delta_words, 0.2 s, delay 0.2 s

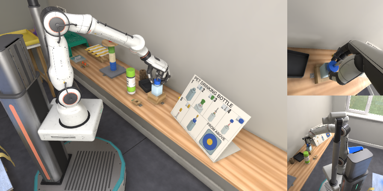R 89 687 1063, -1 100 1, 99 1 11, 37, tips 21 37 176, 34 96 178, 8 93 177, -14 60 80, -31 59 72. Base. Camera 838, 0 60 80, 100 0 0

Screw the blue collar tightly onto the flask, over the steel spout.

R down 1 cw 32 close 15t502516496i499493499m500491497r500500500l501500500 B500500500
